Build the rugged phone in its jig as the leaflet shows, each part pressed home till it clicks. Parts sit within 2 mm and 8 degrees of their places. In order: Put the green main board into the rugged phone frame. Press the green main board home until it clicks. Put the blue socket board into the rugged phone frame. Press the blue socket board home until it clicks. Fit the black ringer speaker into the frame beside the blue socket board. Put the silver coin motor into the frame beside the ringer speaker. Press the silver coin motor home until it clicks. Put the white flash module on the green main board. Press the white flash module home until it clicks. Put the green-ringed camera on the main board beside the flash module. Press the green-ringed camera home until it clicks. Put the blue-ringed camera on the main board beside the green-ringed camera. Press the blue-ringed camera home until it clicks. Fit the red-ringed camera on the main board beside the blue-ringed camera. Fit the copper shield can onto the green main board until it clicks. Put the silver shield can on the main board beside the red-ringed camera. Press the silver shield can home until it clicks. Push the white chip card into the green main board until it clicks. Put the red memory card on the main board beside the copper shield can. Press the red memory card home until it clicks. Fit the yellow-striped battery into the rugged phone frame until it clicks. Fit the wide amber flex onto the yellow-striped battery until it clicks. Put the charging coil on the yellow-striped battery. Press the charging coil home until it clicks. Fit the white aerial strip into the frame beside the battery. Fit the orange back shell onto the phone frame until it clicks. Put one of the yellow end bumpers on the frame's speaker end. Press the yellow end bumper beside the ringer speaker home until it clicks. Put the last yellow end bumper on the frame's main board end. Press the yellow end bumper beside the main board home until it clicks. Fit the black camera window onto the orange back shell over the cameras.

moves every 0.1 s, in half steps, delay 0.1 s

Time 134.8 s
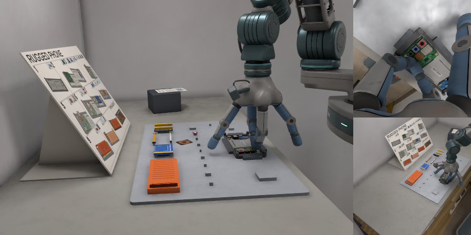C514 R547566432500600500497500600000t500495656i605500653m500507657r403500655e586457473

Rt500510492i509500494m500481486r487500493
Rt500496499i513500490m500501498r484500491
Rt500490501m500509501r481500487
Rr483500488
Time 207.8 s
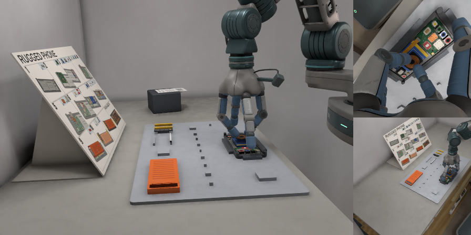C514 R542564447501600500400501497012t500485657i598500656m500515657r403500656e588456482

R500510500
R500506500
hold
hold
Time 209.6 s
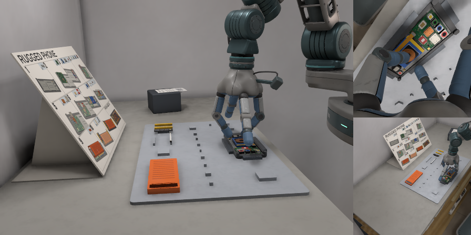C514 R538563447492600500400492498020t500480658i624500639m500520657r376500638e589456482

R497508500
R501508499
R501508499
R500508500
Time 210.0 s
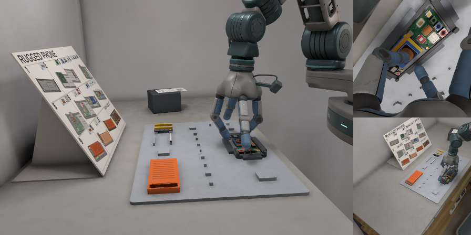C514 R537565447490600499400490498020t500481657i624500639m500520657r376500638e589456482

R500508500
hold
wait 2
R497498500t500484501m500512500
R497490500t500468501m500524500
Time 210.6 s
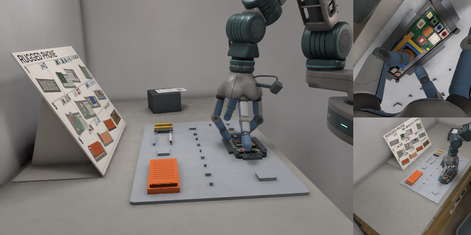C514 R538565447491600499400491498019t500482656i624500639m500520657r376500638e589456482

R500484500t500464499m500523500
R500480500t500480499
R490482505500510500500t500499500
R476484509501524499500t500507501
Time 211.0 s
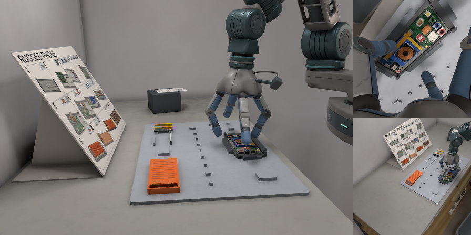C514 R537563447490600499400490498072t500450657i624500639m500540658r376500638e590455482

R458486514500544497500t500507501
R443486519498562496500m500501500
R433490524498572496500
R432492525500574494500
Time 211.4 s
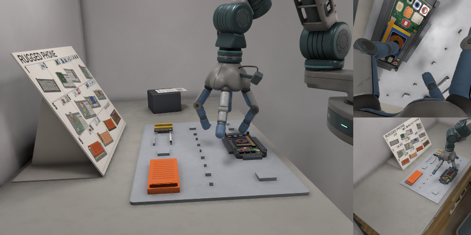C514 R529559450493600502404492528071t500455658i624500639m500545658r376500638e586456482

R432496525498574496500e453526499
R432498525497574497500e449530500
R431500527497574497500e449532503
R432502525497574497500
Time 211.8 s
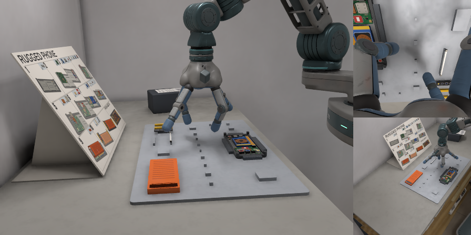C514 R515558455498600503434496575071t500455658i624500639m500545658r376500638e575462482

R433508524496572499500
R439510524497568500500
R453512520497552500500
R469510510499532501500
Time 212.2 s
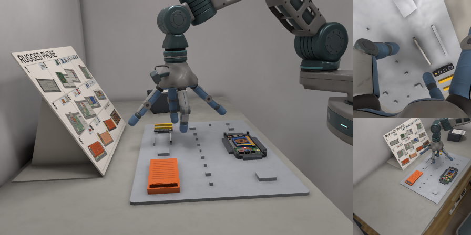C514 R501559461501600501481499598071t500455658i624500639m500545658r376500638e563468482

R485506505499516501500
hold
R500500500
hold
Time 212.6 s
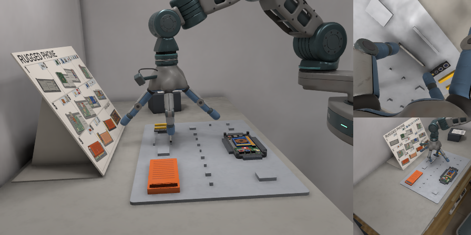C514 R496561462501600500497500600071t500455658i624500639m500545658r376500638e560470483

hold
R500510500500498503500
R499520501
R499520501
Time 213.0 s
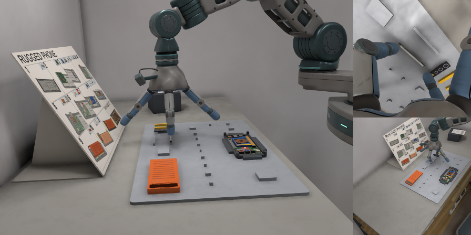C514 R496561462500600500496500600071t500455658i624500639m500545658r376500638e560470483

R499516501501500501500
R500512500
hold
R500502500
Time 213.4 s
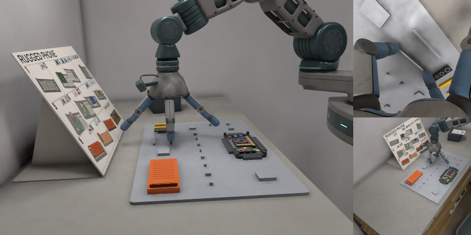C514 R496565462499600500496500600071t500455658i624500639m500545658r376500638e560471482

hold
hold
Rt500506500m500495500
R500500500
R500502500m500495500
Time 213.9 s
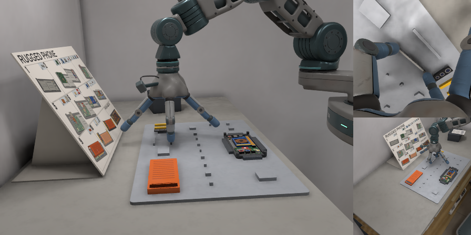C514 R496565462499600500496500600069t500456658i624500639m500544658r376500638e560471482

Rt500504499i499500501m500494499r501500501
Rt500503499i497500503m500494499r504500503
Ri496500504r505500504
Ri496500504r505500505
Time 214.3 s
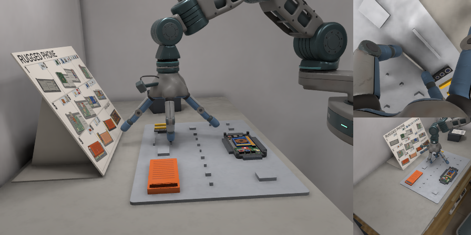C514 R496565462499600500496500600060t500462657i623500639m500540658r377500639e560471482

Ri496500503r507500505
Rr507500505
Ri498500502r504500503
Ri495500503r503500503
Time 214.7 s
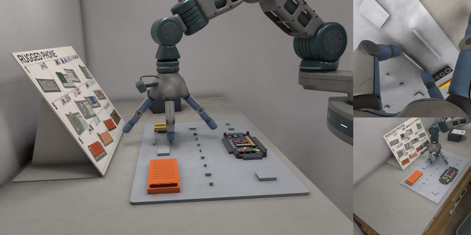C514 R496565462499600500496500600060t500462657i618500644m500540658r385500645e560471482

R500498500
R500494500
R500486500i498500502r498500498
R500480500r496500496
